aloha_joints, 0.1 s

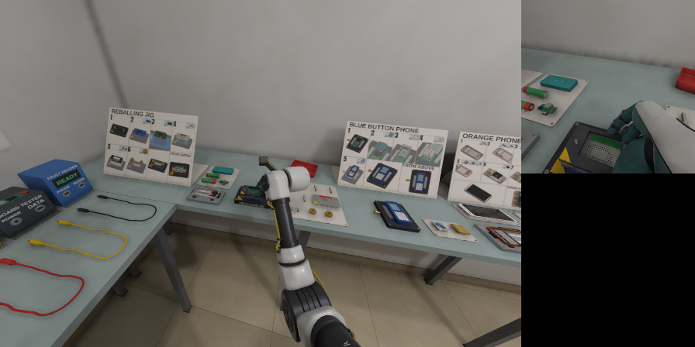R joints 50 4 96 12 -85 42, 687 -206 36, 28 51 -81, 89 -46 2, 35, tips 16 13 124, 15 80 125, 7 45 63, -11 43 56, -22 42 51. Torso joints 202. Base. Camera 171 -32 461, 80 -29 -53, -31 -95 5
[0.873, 0.071, 1.668, 0.204, -1.487, 0.740, 0.36, 0.016, 0.013, 0.124, 0.015, 0.080, 0.125, 0.007, 0.045, 0.063, -0.011, 0.043, 0.056, -0.022, 0.042, 0.051, 0.202, 0.000, 0.000, 0.000]

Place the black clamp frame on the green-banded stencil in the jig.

[0.864, 0.069, 1.669, 0.202, -1.478, 0.739, 0.20, 0.017, 0.034, 0.122, 0.017, 0.059, 0.122, 0.007, 0.045, 0.063, -0.011, 0.043, 0.055, -0.021, 0.041, 0.051, 0.202, 0.000, 0.000, 0.000]
